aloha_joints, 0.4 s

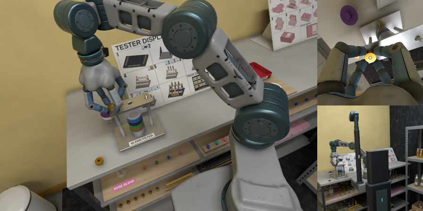R joints 23 -77 36 54 -73 90 -86, 400 315 182, 0 0 -100, -84 -54 0, 30, tips 0 -25 156, 25 0 157, 0 24 156, -24 0 157. Torso joints 572. Base. Camera -35 208 553, 72 -7 -69, -20 -97 -11
[0.400, -1.340, 0.627, 0.942, -1.282, 1.567, -1.493, 0.19, 0.000, -0.025, 0.156, 0.025, 0.000, 0.157, 0.000, 0.024, 0.156, -0.024, 0.000, 0.157, 0.572, 0.000, 0.000, 0.000]

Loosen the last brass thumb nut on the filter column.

[0.405, -1.347, 0.623, 0.947, -1.253, 1.567, -1.454, 0.23, 0.000, -0.027, 0.157, 0.028, 0.000, 0.158, 0.000, 0.028, 0.157, -0.028, 0.000, 0.158, 0.572, 0.000, 0.000, 0.000]
